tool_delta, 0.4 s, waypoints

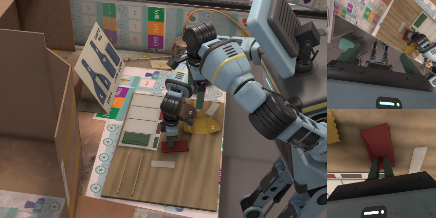R 68 1452 1462, 1 100 -1, 9 -1 -100, 13. L 124 925 1155, 0 100 0, -16 0 99, 110. Base. Camera 2251, 2 65 76, 100 -3 0

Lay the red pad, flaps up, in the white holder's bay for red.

R511500494500500500539 L500500500 B500500500
